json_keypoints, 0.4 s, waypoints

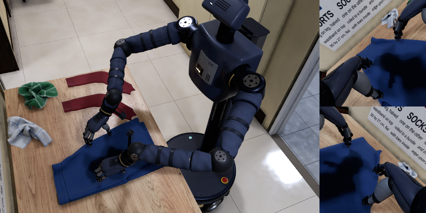R 623 -69 860, 0 10 -99, 99 10 1, 88, tips 15 -5 124, 21 98 125, 4 98 125, -12 98 122, -28 99 105. L 652 113 860, -2 -10 -100, -92 39 -2, 88, tips 15 5 124, 21 -98 126, 4 -98 125, -13 -98 122, -28 -98 106. Base. Camera 891 766 2046, -39 -55 -74, -85 52 6
{"right": {"points": [623.2, -81.5, 979.2, 569.8, -74.8, 859.2, 677.1, -64.1, 860.5], "thumb": [15.0, -4.8, 124.3], "index": [20.7, 97.8, 125.1], "middle": [3.7, 98.3, 125.5], "ring": [-12.5, 98.4, 122.1], "little": [-28.2, 98.8, 105.3]}, "left": {"points": [654.4, 124.5, 979.6, 601.8, 133.7, 859.4, 701.2, 92.0, 861.1], "thumb": [14.9, 4.7, 124.3], "index": [21.2, -98.4, 125.5], "middle": [4.2, -98.0, 125.0], "ring": [-12.5, -98.4, 121.6], "little": [-28.1, -98.3, 105.6]}, "base": [0.0, 0.0, 0.000]}

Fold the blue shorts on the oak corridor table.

{"right": {"points": [624.5, -79.8, 939.6, 571.6, -73.2, 819.4, 678.5, -61.0, 821.1], "thumb": [15.1, -4.7, 124.3], "index": [20.7, 98.0, 125.1], "middle": [3.8, 98.1, 124.7], "ring": [-12.5, 98.6, 122.1], "little": [-28.2, 98.9, 105.2]}, "left": {"points": [655.5, 121.7, 939.9, 603.2, 131.7, 819.7, 701.6, 88.5, 821.3], "thumb": [15.0, 4.6, 124.3], "index": [21.1, -97.8, 125.5], "middle": [4.2, -98.2, 125.0], "ring": [-12.5, -98.6, 121.6], "little": [-28.0, -98.6, 105.4]}, "base": [-0.2, 0.0, 0.000]}
